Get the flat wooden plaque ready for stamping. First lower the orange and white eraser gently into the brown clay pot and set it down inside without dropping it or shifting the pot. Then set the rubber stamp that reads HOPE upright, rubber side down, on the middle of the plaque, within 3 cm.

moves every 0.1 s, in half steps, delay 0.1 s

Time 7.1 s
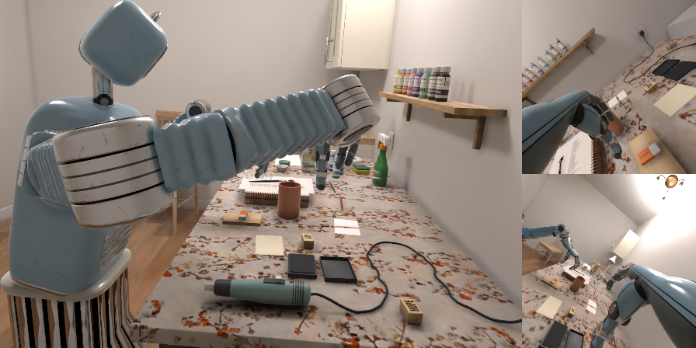C515 R532538429501594535517465592108t516523626i525655627m506693616r488587620l470602624e468522337 L492578550500600500400500507053t516448628i525379627m506378627r489378622l472376606e398581557

Rm500501500r501495497l502495500 L494572489t500496499i500501500m500501500
Rr501495497l502495499 L497556492t500496500
Rr500495497l502495499 L498538495t500495500i500499500
Rr500495497l502495499 L498524499t500499500i500501500m500501500
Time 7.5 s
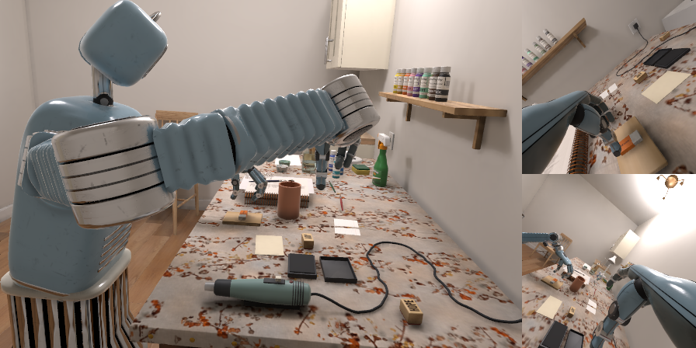C515 R532538429501594535517465592108t516523626i525655627m506695615r489580616l473596623e468522337 L491595547500600500400500507049t516445628i525380627m506380627r489379622l472376606e392590547

Rr500496497l502495499 L498510499t500496500i500503500m500502500
Rr499496497l502495499 Lt500499500i500501500m500501500
Rr500496497l502495499 Lt500499500i500498500m500499500
Rr500496497l502495499
